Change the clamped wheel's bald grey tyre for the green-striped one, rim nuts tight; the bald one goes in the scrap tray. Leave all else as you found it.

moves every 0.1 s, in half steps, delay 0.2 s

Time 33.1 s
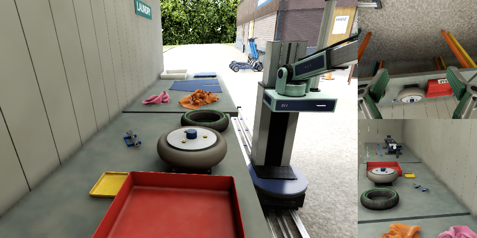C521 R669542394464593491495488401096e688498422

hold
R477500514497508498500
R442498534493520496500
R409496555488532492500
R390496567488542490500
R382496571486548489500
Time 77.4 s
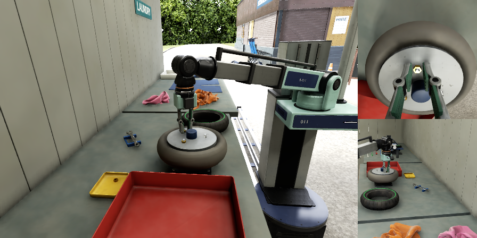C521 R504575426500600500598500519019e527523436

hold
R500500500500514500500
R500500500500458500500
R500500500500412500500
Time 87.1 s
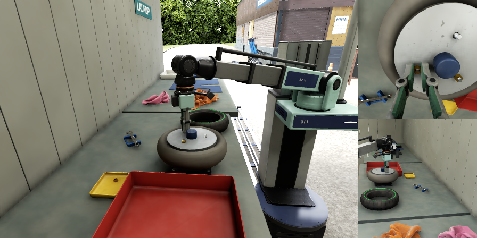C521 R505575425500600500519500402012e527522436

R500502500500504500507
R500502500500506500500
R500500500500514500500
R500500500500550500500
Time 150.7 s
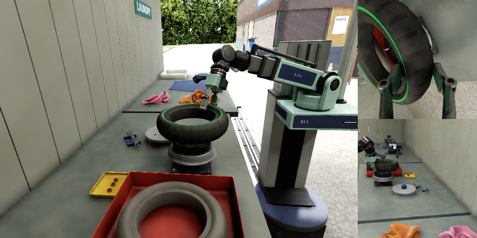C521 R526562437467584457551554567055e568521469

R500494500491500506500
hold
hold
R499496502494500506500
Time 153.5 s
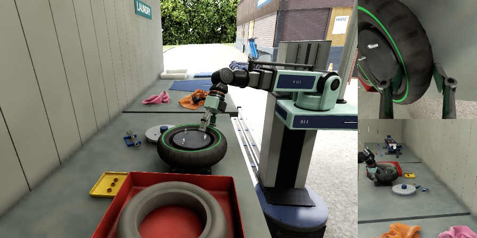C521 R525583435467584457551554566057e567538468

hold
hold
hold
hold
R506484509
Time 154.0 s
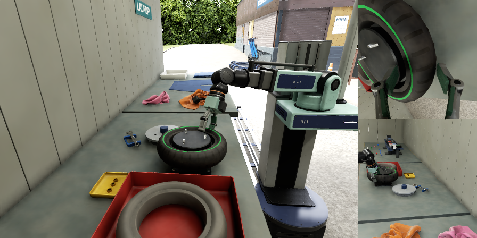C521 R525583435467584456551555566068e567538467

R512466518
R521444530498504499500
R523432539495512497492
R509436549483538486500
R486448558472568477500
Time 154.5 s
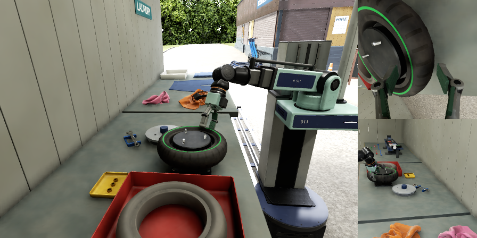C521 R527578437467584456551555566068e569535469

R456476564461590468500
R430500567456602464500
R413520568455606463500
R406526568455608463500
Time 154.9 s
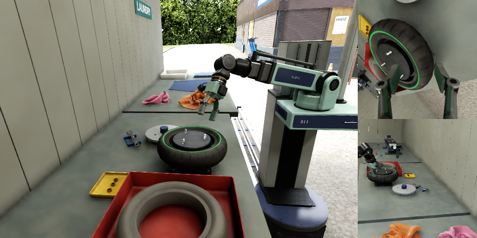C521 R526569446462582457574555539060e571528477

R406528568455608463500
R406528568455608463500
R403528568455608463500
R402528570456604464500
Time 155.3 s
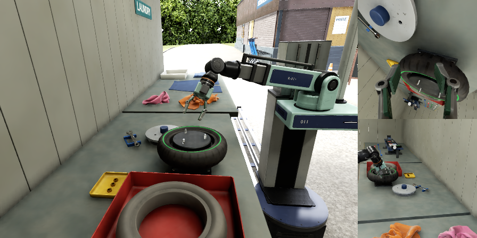C521 R511573457454580461589539476060e562532483

R410528565463590469500
R425524556470572476500
R451514535483546486500
R475508520
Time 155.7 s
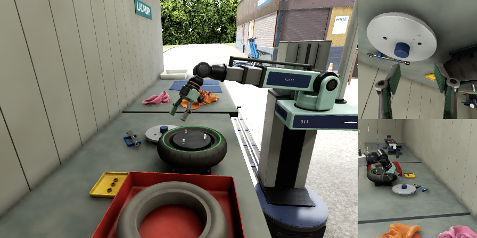C521 R495578468450581470563510423060e549535488

hold
hold
hold
hold
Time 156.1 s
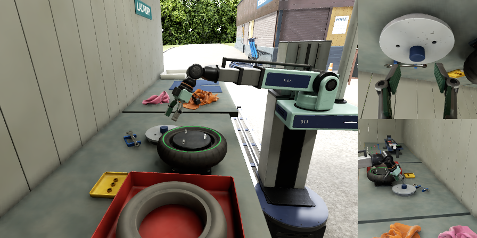C521 R489580473449582473547500412060e543536490

R487520491
R474542485
R464558479498500499500
R463558480
R470550483
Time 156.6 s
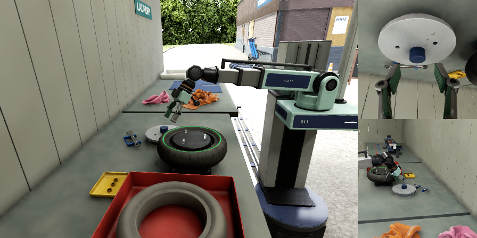C521 R488582472449582473547500412060e541538490

R477538487
R485524493
hold
hold
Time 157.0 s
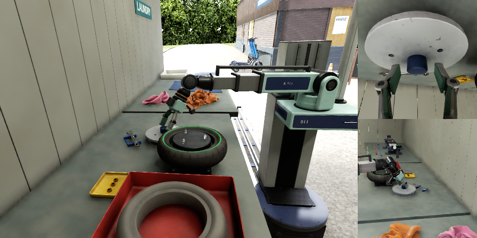C521 R482591469450582473547500412060e536545487

hold
R500500500500500500460
R500500500500500500460
R500500500500500500460
hold
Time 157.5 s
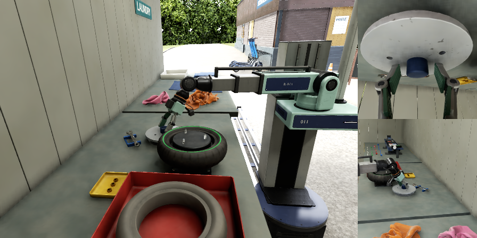C521 R481592469450582473547500412060e535547487

R500500500500500500460
R500500500500500500490
R500500500500500500490
R500500500500500500490
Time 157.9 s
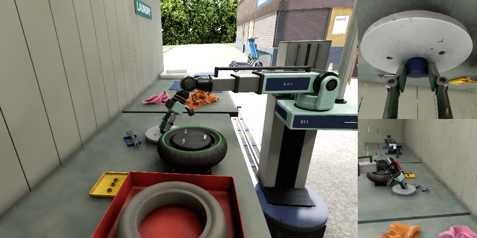C521 R481592469450582473547500412037e535547487

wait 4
R500482500
R500462500
R500432500500496500500
R503408499500494500500
R504386498500490500500
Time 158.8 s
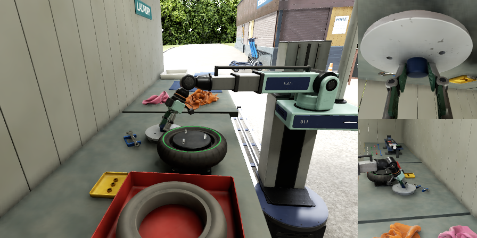C521 R481589469450582473547500412037e535545487

R505372492500488500500
R515374474499486502500
R526388450499484502500
R542416420499482502500
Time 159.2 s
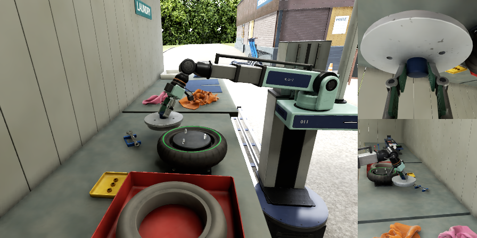C521 R482574468452582471551499414037e534531487

R554444399499480502500
R560472389500480500500
R564488384500482500500
R565500382500484500500
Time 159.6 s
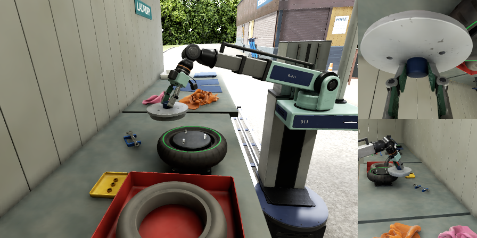C521 R489558455455582465560500420037e537518481

R564504379499486502500
R563506381497486501500
R565506382498486499500
R560504389498488499500
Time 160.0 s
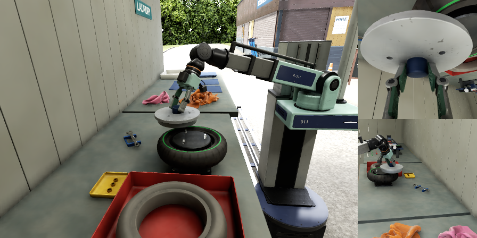C521 R499558436458582462567500426037e545518466

R554504402500490500500
R536502433
R520500465
hold
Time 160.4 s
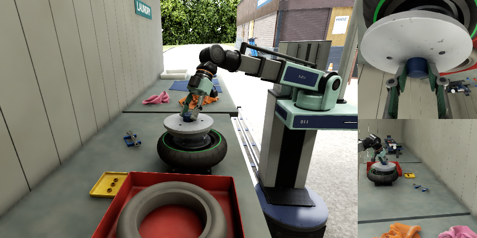C521 R508559418461582459572500430037e552519452

hold
hold
hold
R502508501
R502518501
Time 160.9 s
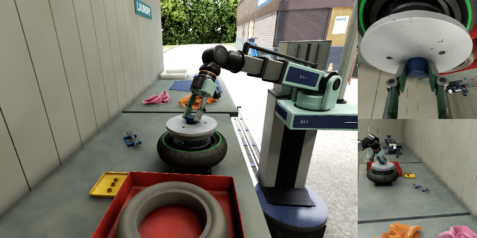C521 R510560415461582459572500431037e554519449

R502532501
R502538501
R502538501
R499536502
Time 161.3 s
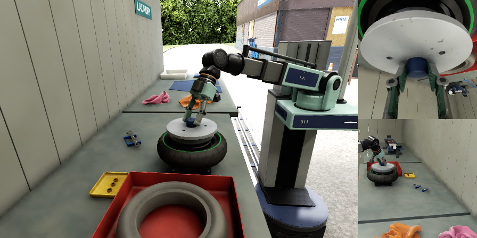C521 R510563415461582459572500431037e554521449

R499532502
R499528502
R502524501
R502522501
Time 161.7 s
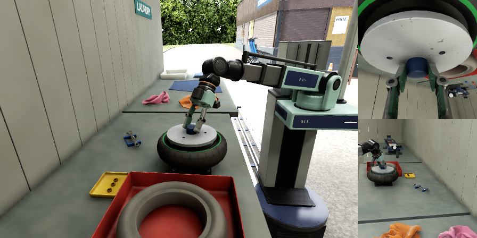C521 R510569415461582458572500431037e554527449

R502514501
hold
hold
hold
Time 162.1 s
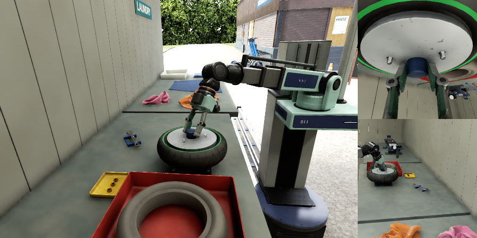C521 R510573415461582459572500431037e554531449

hold
hold
R500500500500500500515
hold
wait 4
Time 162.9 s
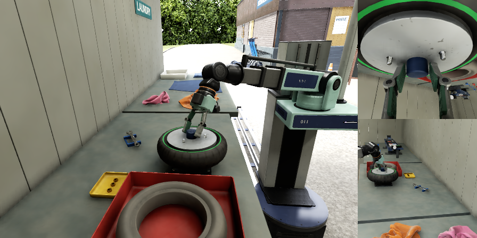C521 R510573415461582458572500431052e554531449

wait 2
R507486507
R515468517502498501500
R523446527507488504500
R519434526515472510468
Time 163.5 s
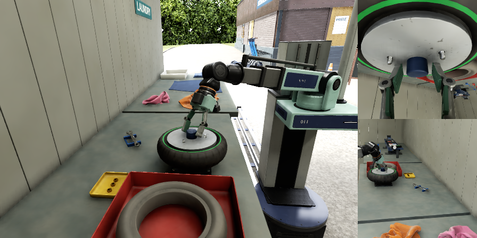C521 R510573416461582458572500431052e555531449

R488444504530448517500
R449462476543424526500
R415484452552406529500
R396496440554396530500
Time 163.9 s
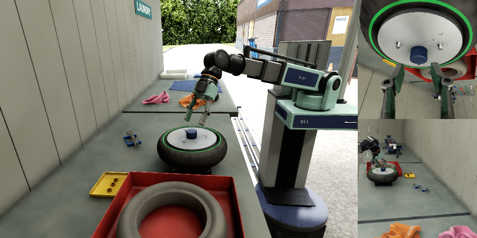C521 R511563418463584460583511446039e556522452

R394502436552392529500
R394504436551390528500
R397504438550388526500
R399504439549386524500
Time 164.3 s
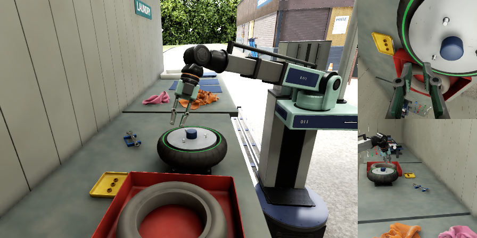C521 R497562410469589466595532498020e537517440

R401504440546384521500
R403504440543384518500
R405504441540382516500
R405504441539380513500
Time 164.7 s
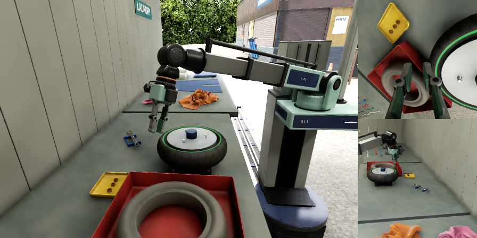C521 R480563400476593474569536563020e516515426

R406504443536380511500
R407508444533380507500
R412518448532378506500
R419528452528378504500
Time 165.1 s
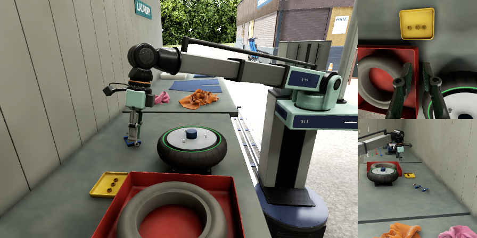C521 R465563391483597482511520597020e496513412

R430544457528376501500
R440556463524376499500
R450576470521378497500
R463592476519382493500
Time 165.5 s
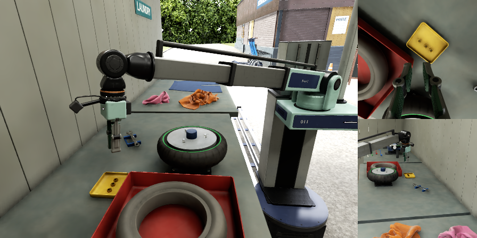C521 R450569382492599491438502579020e478515400

R477592485514400493500
R488582492510422495500
R497554498507452497500
hold
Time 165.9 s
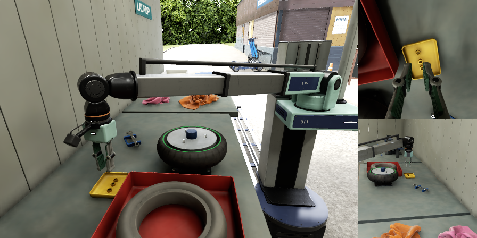C521 R444583378499600498404499527020e467527391

R500510500
hold
hold
hold
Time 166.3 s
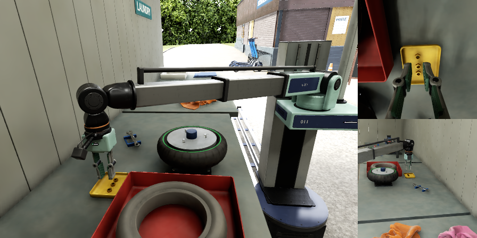C521 R444588378500600500401500512020e466533390

hold
R500520500
R500542500
R500558500
R498560499
R500552500
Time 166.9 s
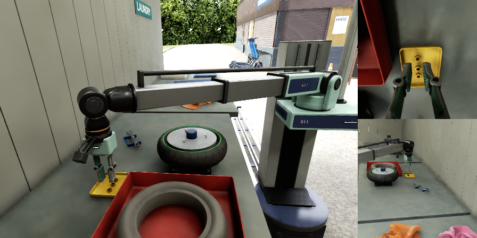C521 R444592378500600500401500512020e466535390

R500540500
R500524500
hold
hold
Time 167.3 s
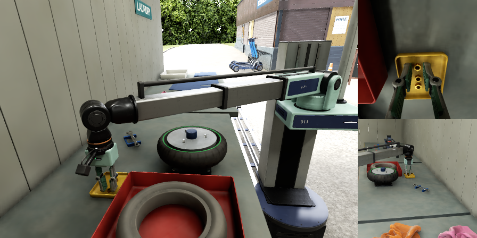C521 R443600378500600500401500512020e466543390

hold
R500500500500500500480
hold
hold
hold
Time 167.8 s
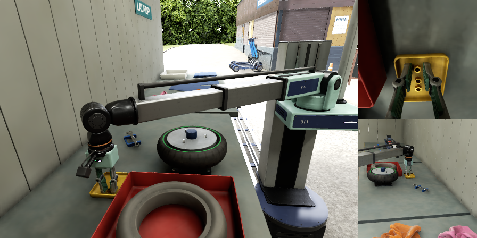C521 R443601378500600500401500512020e466545390

hold
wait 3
R500480500500498500500
R500456500500494500500
R503420502500484500500
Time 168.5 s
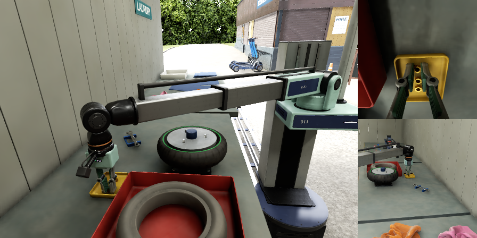C521 R443601378500600500401500512012e466545390

R508396505500472500500
R531388515500460500500
R558396528500450500500
R586416540500444500500
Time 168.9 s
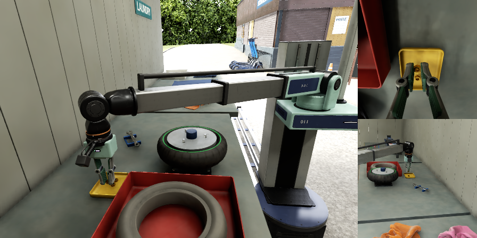C521 R444590378500600500400500504012e466535390

R605436547500440500500
R617456552501440498500
R622470555501440498500
R623476556501442498500
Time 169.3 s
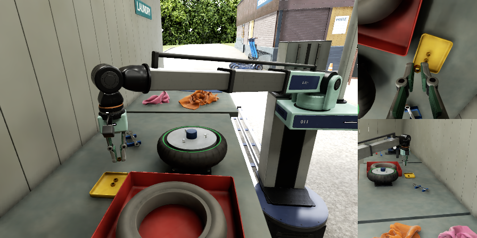C521 R456575384499600500403499475012e478522395

R625478557500444500500
R625480557500444500500
R625478557500446500500
R625478557501446498500
